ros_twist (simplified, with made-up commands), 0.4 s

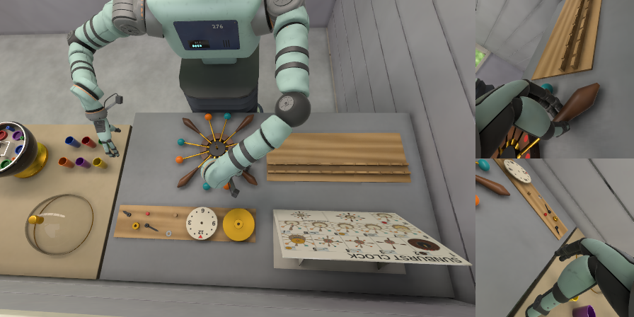R 380 -363 840, 0 -1 -100, 99 11 0, 81, tips 13 -10 103, 18 89 104, 3 90 105. L 457 103 761, 1 0 -100, 76 -64 1, 15, tips 13 -25 104, 20 -52 106, 6 -51 106. Base. Camera 731 146 1619, -35 -7 -93, -4 100 -6

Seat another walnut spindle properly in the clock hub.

right_twist: {linear: {x: 0.000, y: 0.000, z: 0.000}, angular: {x: 0.00, y: 0.00, z: 0.00}}
right_gripper: {position: 0.081}
right_thumb: {thumb_x: 0.000, thumb_y: 0.000, thumb_z: 0.000}
right_index: {index_x: 0.000, index_y: 0.000, index_z: 0.000}
right_middle: {middle_x: 0.000, middle_y: 0.000, middle_z: 0.000}
left_twist: {linear: {x: 0.006, y: -0.002, z: 0.000}, angular: {x: 0.00, y: 0.00, z: -0.02}}
left_gripper: {position: 0.000}
left_thumb: {thumb_x: 0.001, thumb_y: -0.013, thumb_z: -0.004}
left_index: {index_x: -0.001, index_y: 0.006, index_z: -0.003}
left_middle: {middle_x: -0.001, middle_y: 0.006, middle_z: -0.003}
cmd_vel: {linear: {x: 0.000, y: 0.000}, angular: {z: 0.000}}
